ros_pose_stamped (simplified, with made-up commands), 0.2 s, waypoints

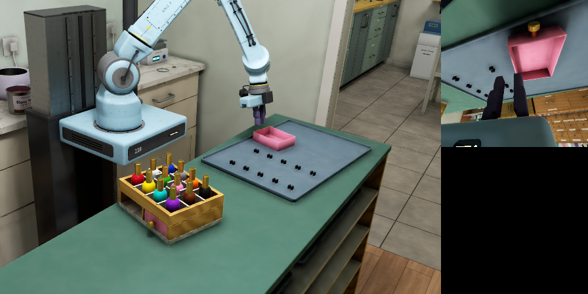R 455 249 967, 25 -6 -97, 21 98 0, 17. Base. Camera 1105 -1088 1524, -47 78 -41, 84 54 7
pose: {position: {x: 0.4546, y: 0.2486, z: 0.9669}, orientation: {x: 0.106, y: 0.986, z: -0.016, w: 0.130}}
gripper: {position: 0.0170}
base: {forward: 0.0000, left: 0.0000, turn_left: 0.000}

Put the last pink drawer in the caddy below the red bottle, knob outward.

pose: {position: {x: 0.4544, y: 0.2496, z: 0.9559}, orientation: {x: 0.108, y: 0.986, z: -0.016, w: 0.129}}
base: {forward: 0.0000, left: 0.0001, turn_left: 0.000}
